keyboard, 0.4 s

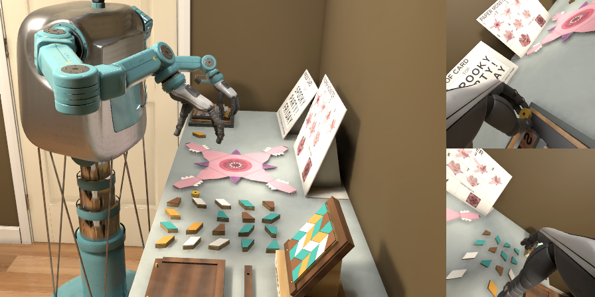R -53 476 1250, 0 100 0, 96 0 -28, 96, tips 15 -12 123, 21 106 124, 4 106 125. L 35 679 2047, 1 100 0, -91 0 42, 18, tips 15 -29 124, 24 -62 126, 6 -62 125. Base. Camera 733, 1 38 93, 100 -3 0

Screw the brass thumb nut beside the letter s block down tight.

L> s1 q6 x15 thumb -1 6 1 index 2 -5 1 middle 0 -2 0
